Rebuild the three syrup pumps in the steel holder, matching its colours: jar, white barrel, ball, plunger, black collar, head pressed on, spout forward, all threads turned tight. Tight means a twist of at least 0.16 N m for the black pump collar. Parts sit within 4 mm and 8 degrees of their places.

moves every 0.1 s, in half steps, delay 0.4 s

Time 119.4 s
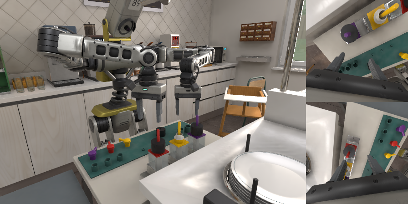C517 R491564413501600499408501540055e420496405 L533577456500600500400500502072e571515517

R432556548502466501500 L448542554500464500500
R432556548502466501500 L446542550500466500500
R432556548500466500500 L446540544502468501500
R432554548500468500500e472520501 L448536538502470501500
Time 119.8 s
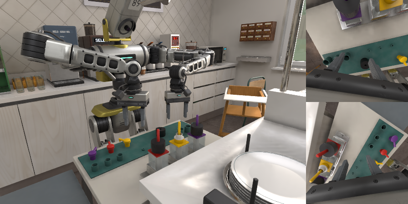C517 R476575424501600500401501516055e409500404 L523586469500600500403500476072e572520521

R433554547499468502500e477522500 L454534533500472500500
R440552542500470500500 L468528525500474500500
R447550540502472501500e473540499 L481522515500476500500
R460542529502474501500e479544501 L491516505500486500500
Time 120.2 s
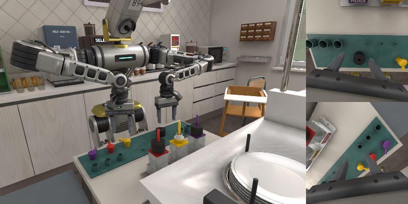C517 R459589436501600500401501487055e402506403 L510596479500600500412500452072e570528519

R472532519500476500500e486534502 L496514502e497508498
R487520507500486500500e493518502 L500510500
R496514502
R500510500 L500504500
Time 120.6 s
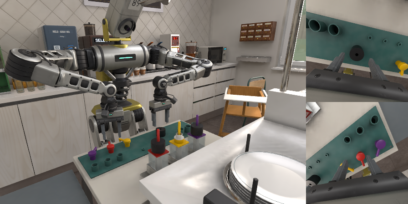C517 R449599443500600500406501467055e397514404 L507600482500600500420500440072e569533517

hold
R500502500
R500502500
hold
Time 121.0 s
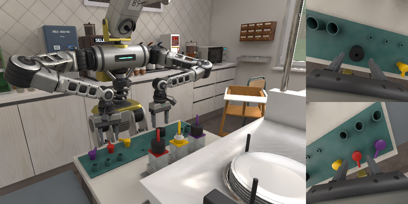C517 R448602444500600500407500463055e396516404 L507602482500600500420500440072e568533517

hold
L502512501
L502526501
L502540501
L500548500
